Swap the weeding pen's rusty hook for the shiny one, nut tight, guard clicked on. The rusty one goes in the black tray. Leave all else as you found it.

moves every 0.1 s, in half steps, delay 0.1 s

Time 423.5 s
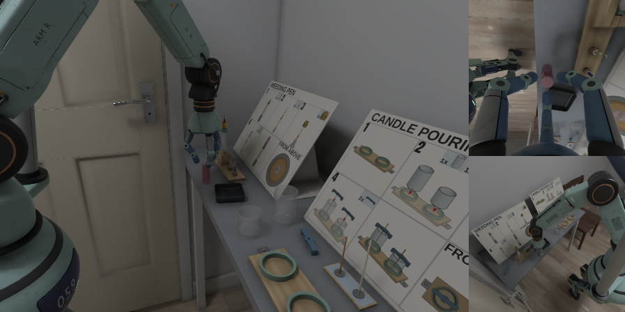C522 R482580446500600500598500480036t500474646i523513646m477513647e443461391

R510404527498578502500
R516412542500580500500t500506498i492495497m509495497
R520418554500580500500t500502500i498499500m502499500
R525432565498580502500t500509497i489493495m511493495
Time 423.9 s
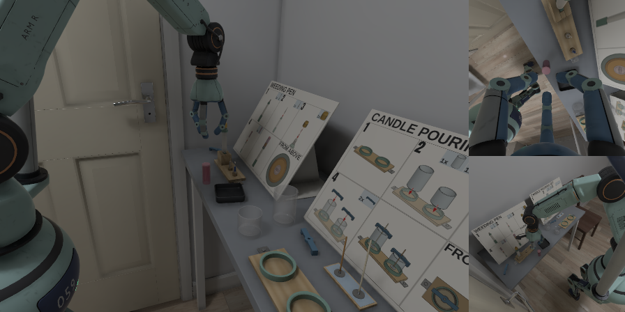C522 R484559452500600500573500432033t500475646i521512646m479512646e439458388

R529448577498580500500t500498501i502501501m499501501
R532470588500582500500m497502502
R533494590500580500500t500496502
R529530577500580500500
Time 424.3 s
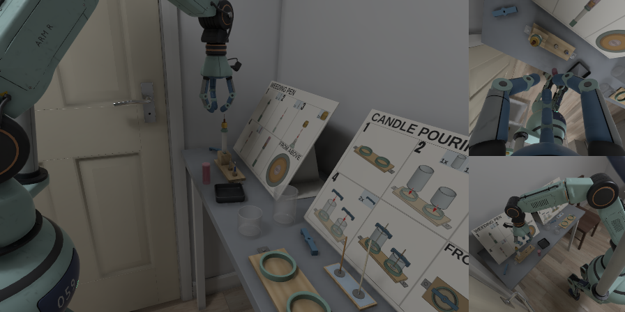C522 R490547467500600500521500402027t500477646i518510645m482510646e442464397

R522558556500576500500i501501501
R510566531500552500500m499500500
R503560510502524498500
R500542500502508498500
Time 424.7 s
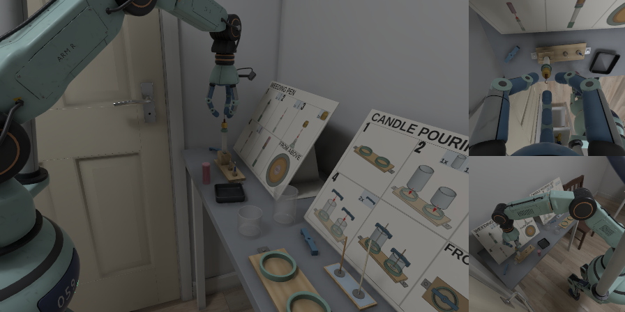C522 R495557480499600499469499405032t500476647i521512647m480512647e447477409

R500528498
R500516500
hold
hold
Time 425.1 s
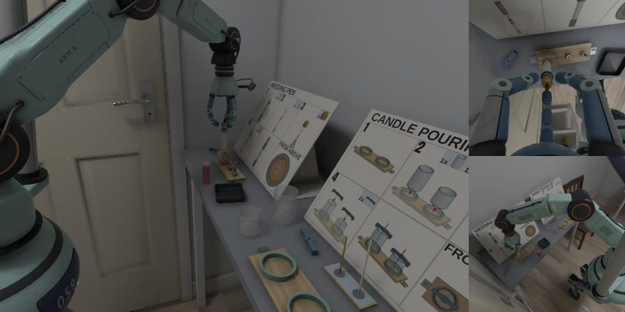C522 R495564480500600500466500406032t500476647i521512647m479512647e448478410

hold
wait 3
R502502500
R504504499t500505500i495497500m505497500
hold
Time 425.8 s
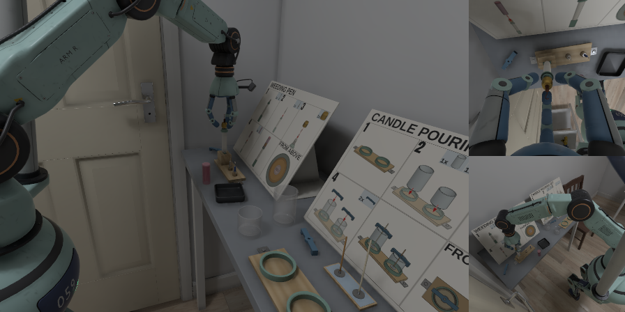C522 R495564480500600500466500406032t500476647i521512647m479512647e448478410

Rt500505500i495497500m505497500
Rt500505500i495497500m505497500
Rt500502500i497498499m503498499
Rt500507497i491495495m510495495
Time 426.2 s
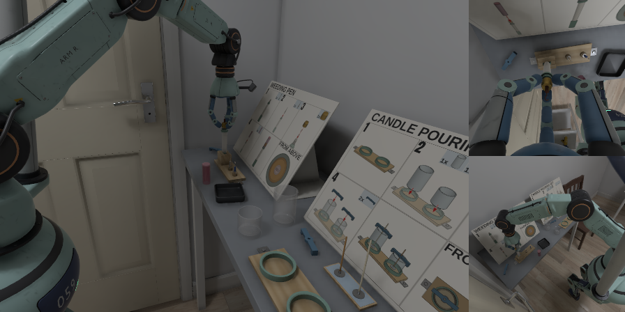C522 R495564480500600500466500406018t500483647i515509647m485508647e448478410

R500500500500492500500t500503499i496497498m505497498
R500500500500450500500t500509496i489494494m511494494
R500500500500406500500t500514493i483490490m518490489
R500500500500386500500t500515492i481489488m520489487
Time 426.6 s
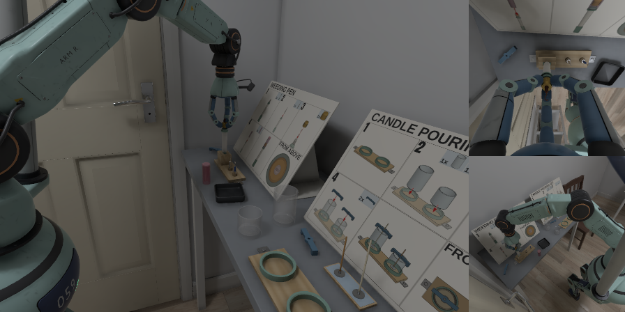C522 R495564480500600500491500400013t500485646i512508646m487507646e448478410

R500498500502382500500
R500498500502382500500
R500498500500380500500m520490488
R500500500500380500500i483489489
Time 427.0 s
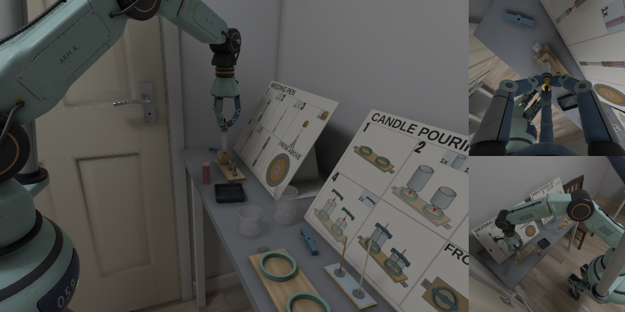C522 R495564480500600500572500430012t500486646i512507645m487506646e448478410

R500500500500382500500
R502500500502382500500
R500500500502382500500
R500500500500382500500
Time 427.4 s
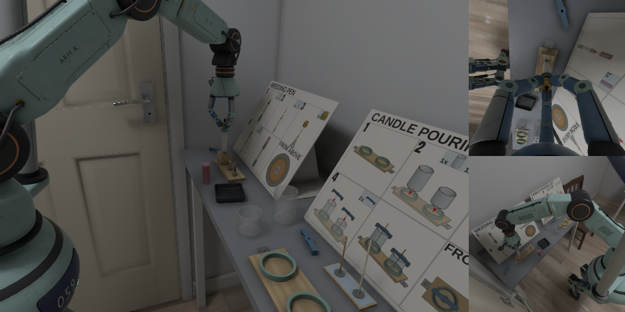C522 R495564480500600500599500513012t500486646i512507645m488507646e448478410

R500500500500380500500
R500500500500380500500
R500500500500380500500
R500500500500380500500
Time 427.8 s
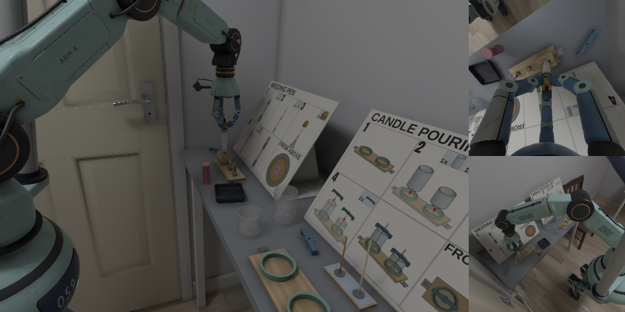C522 R495564480500600500552500586012t500486646i512507645m488507646e448478410

R500500500502382500500
R500500500502380500500
R500500500500382500500
R500500500500382500500
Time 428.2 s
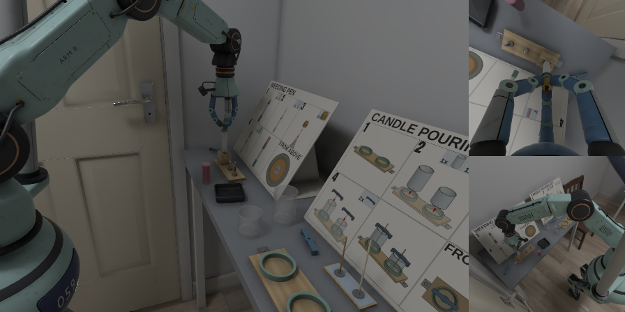C522 R495564480500600500465500594012t500486646i512507645m488507646e448478410

R500500500502382500500
R500500500502380500500
R500500500502380498500
R500500500502382498500
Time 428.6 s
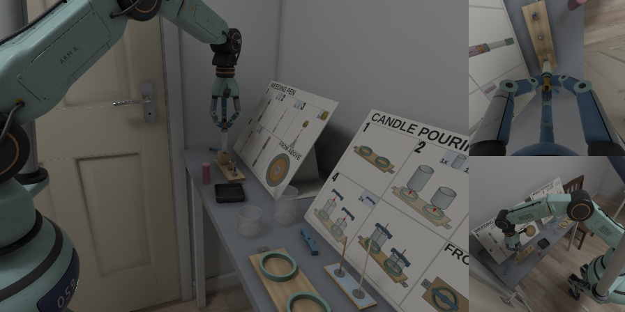C522 R495564480499600500405499532012t500486646i512507645m488507646e448478410

R500500500500382500500
R500500500500380500500
R500500500500388500500
R500500500502432500500
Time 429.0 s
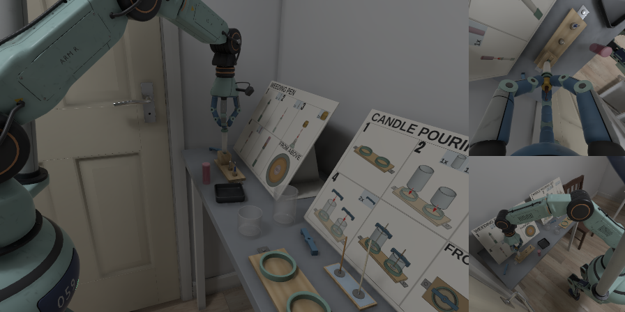C522 R495564480500600500416499446012t500486646i512507645m488507646e448478410

R500500500502476500500
R502500500500496500500
hold
hold
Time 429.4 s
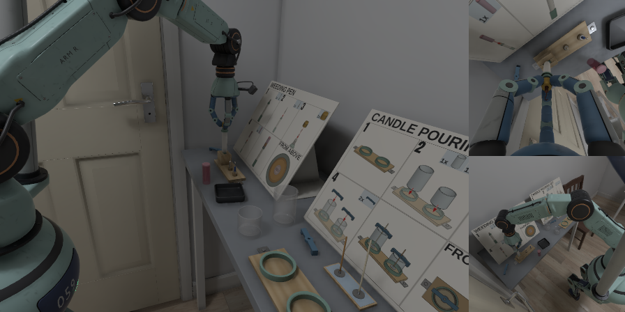C522 R495564480499600500428500430012t500486646i512507645m488507646e448478410

Rt500511495i486491492m515492492
Rt500504499i495497498m505497498
Rt500499500i501501500m499500500
Rt500497500i503502500m498502500
Rt500496499i503502499m497502499
hold
Rt500498500i502501500m497501500
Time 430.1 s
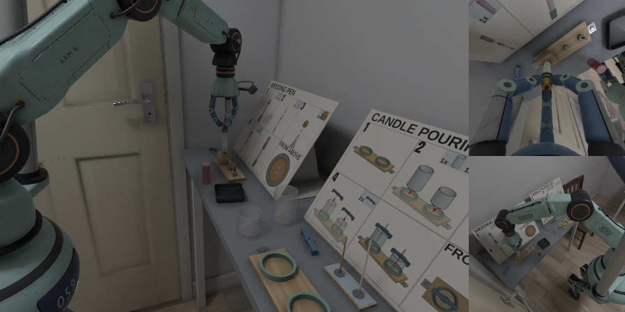C522 R495564480499600500428500430018t500482646i515509646m485508646e449478410

Rt500498501i502501501m498501501
R500500500500508500500i502501501m498501501
R500500500500546500500i502501501m498501501
R500500500500588500500t500499500
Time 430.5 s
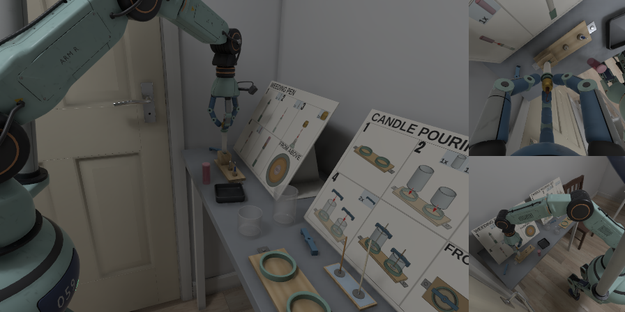C522 R495564480499600500427500432024t500480646i517510646m483510646e449478410

R500500500498610500500m499501500
R498500500498614500500
R498500500500614500500
R500498500500614500500
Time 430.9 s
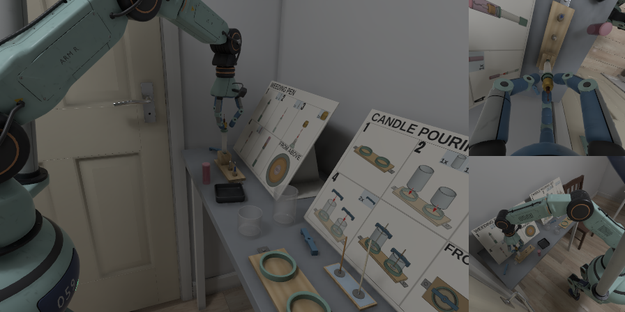C522 R495564480500600500400500500026t500479646i518510646m481510647e448478410

R502500500498612500500
R500502500498612500500
R500500500500612500500
R500498500500612500500
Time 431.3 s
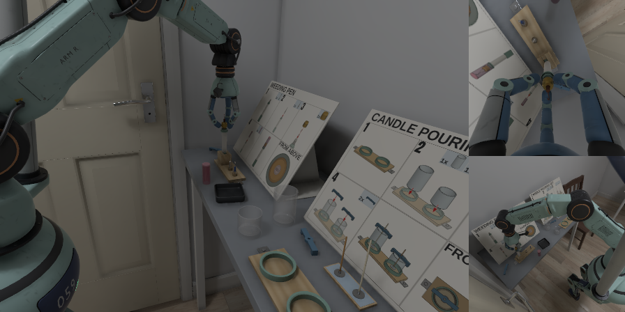C522 R495564480500600500434500575026t500479646i518510646m481511646e448478410

R500500500500614502500
R500502500500612502500
R500500500498612500500
R500500500498614500500
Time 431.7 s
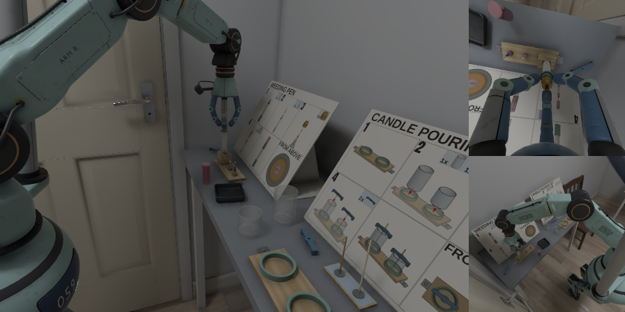C522 R495564480500600500513500599026t500479646i518510646m481511646e448478410

R500500500500612500500
R500500500500612500500
R500500500500614500500
R500500500500612500500
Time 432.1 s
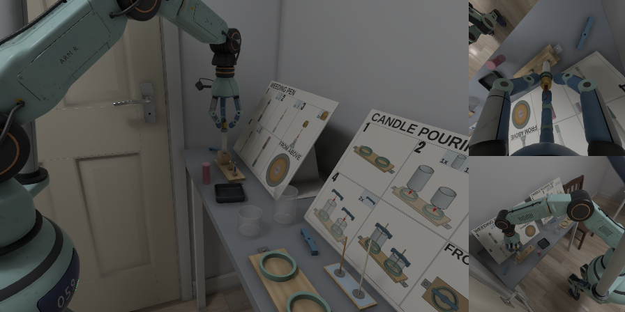C522 R495564480500600500583500556026t500479646i518510646m481511646e448478410

R500500500500612500500
R500500500500614500500
R500500500500614502500
R500500500500604502500t500504500i496498500m504498500
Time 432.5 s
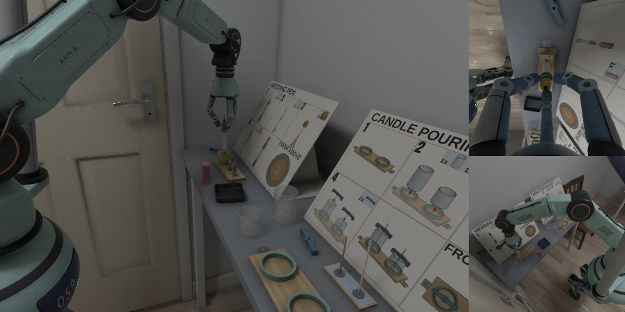C522 R495564480500600500597500474026t500479646i518510646m481511646e448478410

R500500500500566500500
R500500500t500504500i496498500m504498500
Rt500501500i499499500m501500500
Rt500504499i495497498m505497498
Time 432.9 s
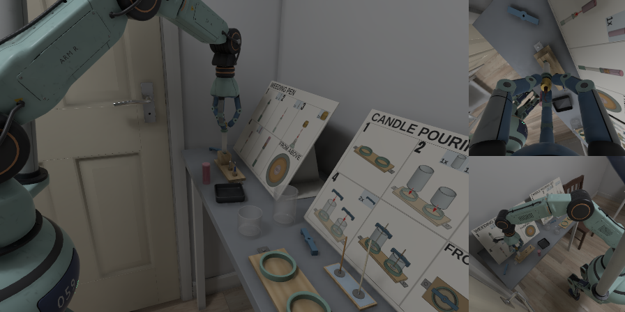C522 R495564480500600500572500431019t500482646i515509646m485509647e448478410

Rt500508497i490494495m510494495
R500500500500492500500t500506497i492495496m508495496
R500500500500454500500t500506497i492495496m509495496
R500500500500412500500t500507497m509495495
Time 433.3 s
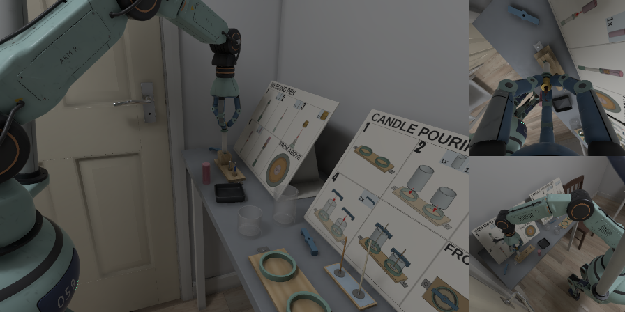C522 R495564480500600500574500433014t500485646i512507646m487508646e448478410

R500498500500390500500i492495496m510494495
R500498500500388500500t500509496i490494494m511494494
R500500500500388500500t500510495i489493493m513493493
R500500500502388500500i488493493
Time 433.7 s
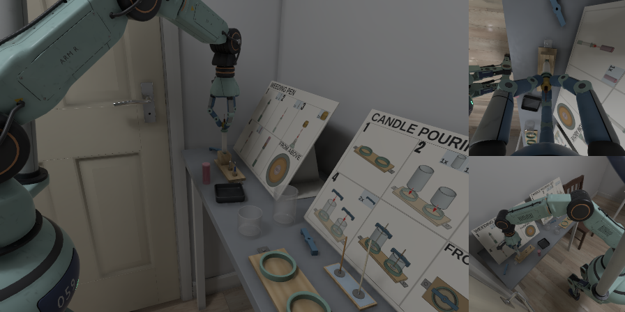C522 R495564480500600500600500501013t500485646i512507646m487508646e448478410

R500498500502386500500t500510495
R500498500500388500500m513492492
R500500500500388500500
R500500500502386500500
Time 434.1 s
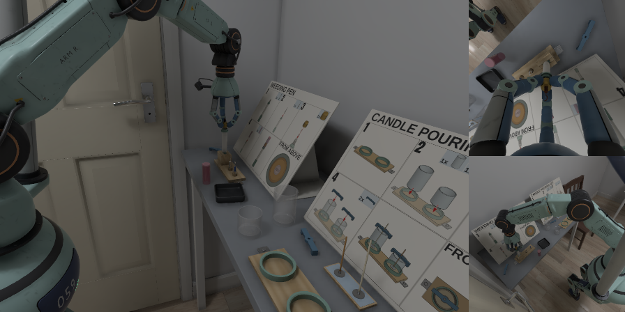C522 R495564480500600500566500575013t500485646i511507645m487508646e448478410

R500498500502386500500
R500500500500388500500
R500500500500388498500
R500500500502386498500
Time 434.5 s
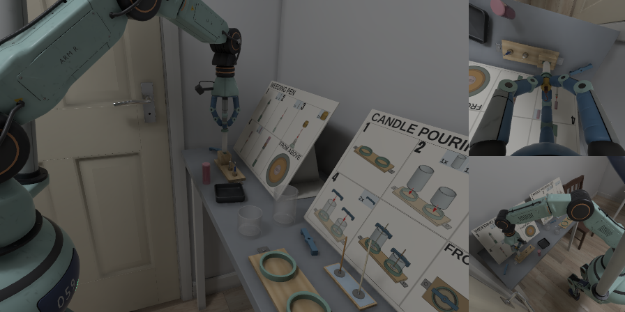C522 R495564480499600500487500599013t500485646i511507645m487507646e448478410

R500500500502388500500
R500500500500388500500
R500500500500388500500
R500498500500388500500
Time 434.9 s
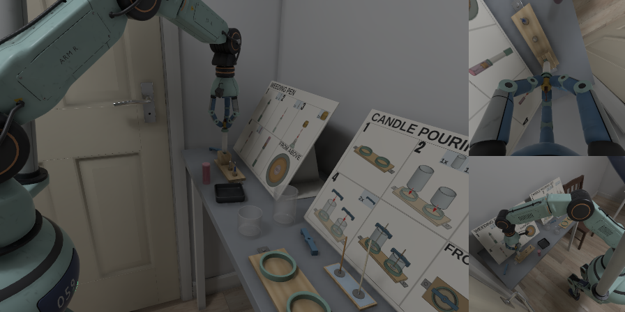C522 R495564480500600500416500555013t500485646i511507645m487507646e448478410

R500498500500388500500
R500500500502386500500i489492494m513493493
R500500500502386500500
R502498500502396498500
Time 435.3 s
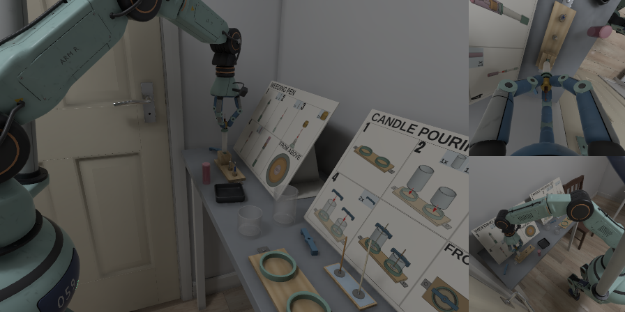C522 R495564480499600500403499474013t500485646i511507645m487507646e448478410

R500500500502434500500
R500500500500476500500
hold
hold
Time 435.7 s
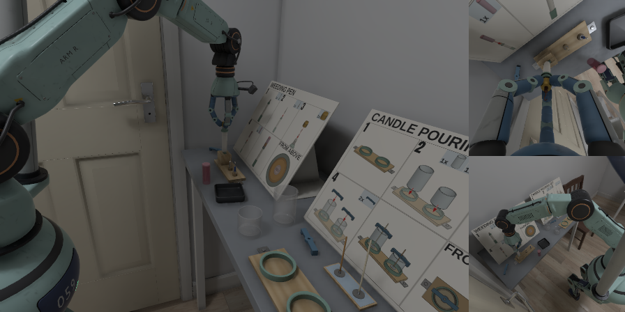C522 R495564480500600500428500430013t500485646i512506646m487508646e448478410

Rt500508496i491494495m510494495
Rt500503499i497498499m503498499
Rt500499500i501501500m499501500
Rt500497500i503502500m497501500
Rt500496500i503502500m497502500
hold
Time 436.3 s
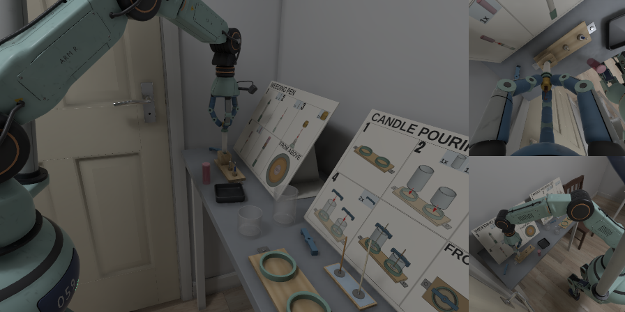C522 R495564480500600500428500431018t500482646i514508646m485509646e448478410

Ri503502500
Rt500499500i503502500m498501500
R500500500500508500500t500499500
R500500500500546500500
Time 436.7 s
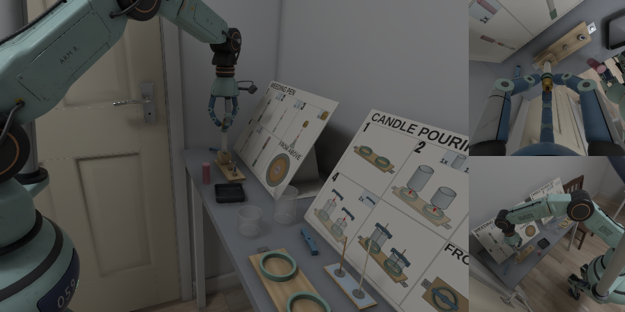C522 R495564480500600500428500431024t500480646i517510646m483510646e448478410

R500500500500588500500
R500500500500608500500
R500500500498612500500t500499500
R498500500498614502500
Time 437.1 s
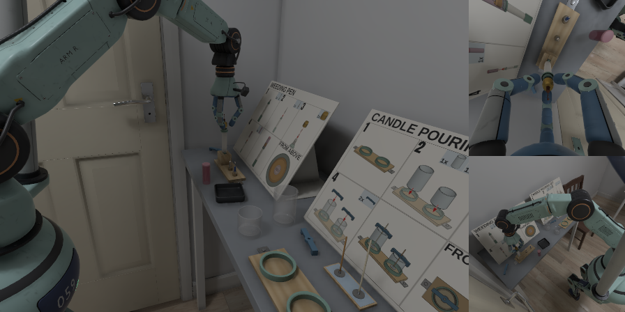C522 R495564480500600500401500489026t500479646i518510646m482511646e448478410

R500500500500612500500
R500500500500612500500
R500500500500612500500
R500500500498614502500
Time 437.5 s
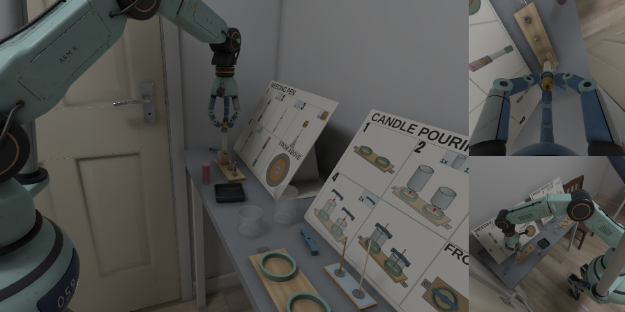C522 R495564480500600500426500567026t500478646i518510646m482511646e448478410

R500500500498614502500
R500500500500612500500
R500500500500612500500
R500500500498612500500
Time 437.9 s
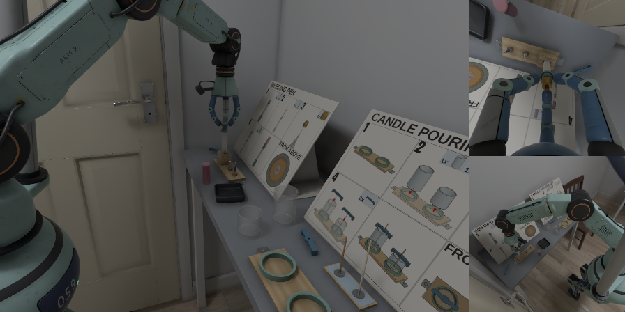C522 R495564480500600500502500600026t500478646i518510646m482511646e448478410

R500500500498614500500
R500500500500612500500
R500500500500614500500
R500500500500612500500
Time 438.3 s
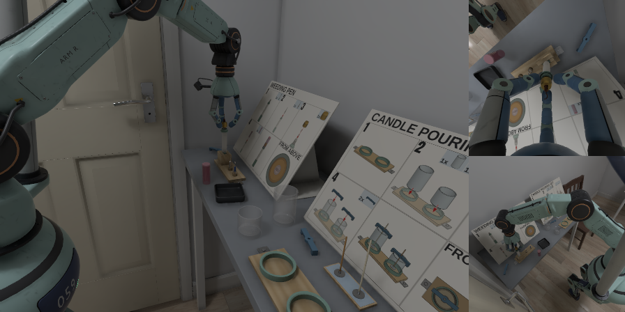C522 R495564480500600500576500564026t500478646i518510646m482511646e448478410

R500500500500614500500
R500500500500614500500
R500500500500612500500
R500500500500612500500
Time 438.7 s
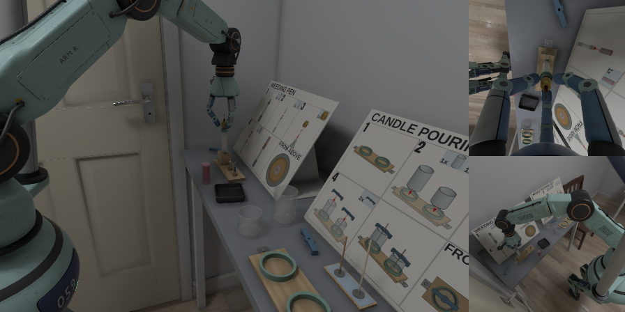C522 R495564480500600500599500485026t500478646i518510646m482511646e448478410

R500500500500606502500t500504500i497498500m503498500
R500500500500566502500
R500500500500522500500t500504500i497498500m503498500
R500500500t500504500i497498500m504498500
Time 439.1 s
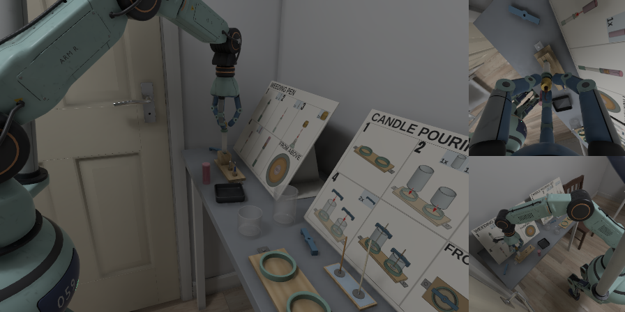C522 R495564480499600500572501431020t500482646i516509646m484509646e448478410

Rt500501500i499499500m501499500
Rt500504498i494496497m507496497
Rt500507497i490495495m510494495
Rt500504498i495497497m505497497
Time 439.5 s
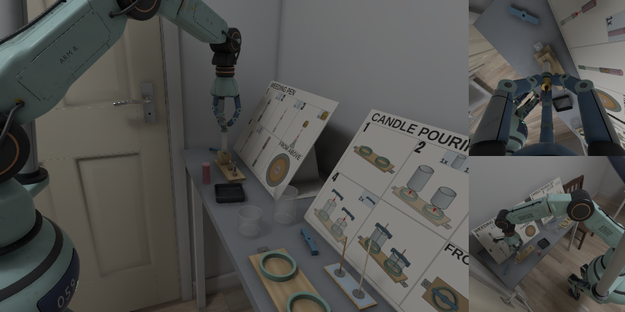C522 R495564480500600500572500431015t500484646i513507646m487508646e448478410

R500500500500492500500t500505498i494497497m506496497
R500500500500454500500t500506498i493496497m508496496
R500500500500412500500t500506497i492496496m509495495
R500500500500392500500t500507497i492495496m510495495
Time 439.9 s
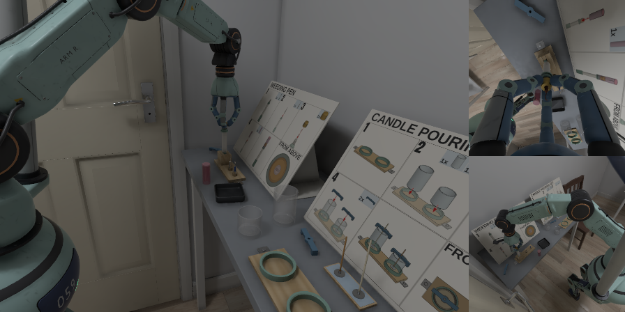C522 R495564480500600500587500450014t500485646i512507645m487507646e448478410

R500500500500386500500t500508496i491494495m511494494
R500498500502386500500t500509496i489493494m513493493
R500498500502388500500t500510495i489493493
R500500500502388500500
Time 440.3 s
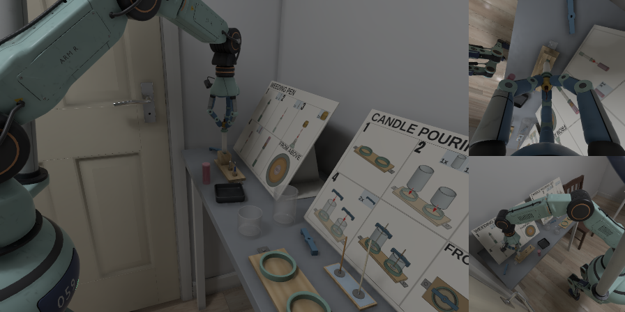C522 R495564480500600500595500532013t500485646i512507645m487507646e448478410

R500500500500388500500
R500500500500386498500
R500500500500386500500
R500498500500386500500
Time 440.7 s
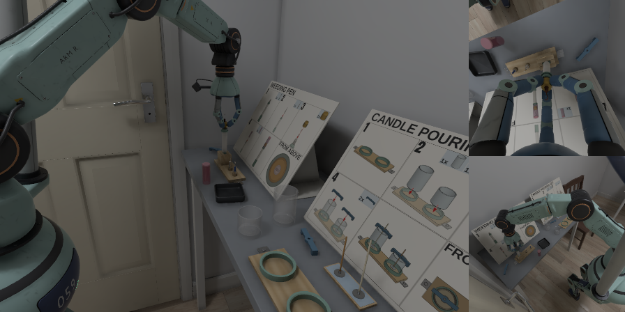C522 R495564480500600500539500592013t500485645i512507645m487507646e448478410

R502500500502388500500
R500500500502386500500
R500498500500386500500
R500498500500388500500
